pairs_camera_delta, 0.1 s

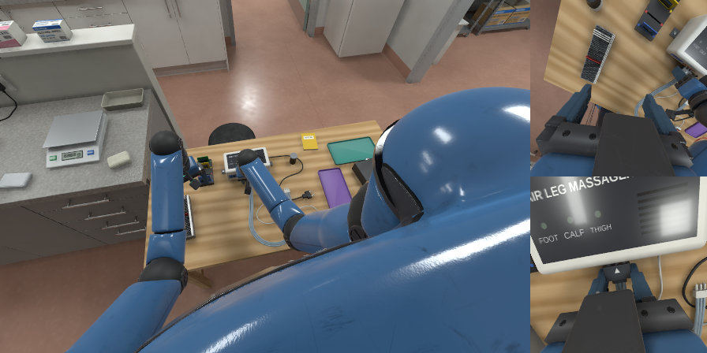R -72 15 994, -5 33 94, 98 -17 11, 41. L -251 36 763, 0 52 85, 84 -46 28, 94. Camera 891, 0 -52 -85

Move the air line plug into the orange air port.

R: position x=-2 y=-10 z=+6 rotation rx=+0.1 ry=+0.2 rz=+0.2 grip=-10 | L: position x=+0 y=-1 z=+1 rotation rx=-0.1 ry=+0.0 rz=+0.0
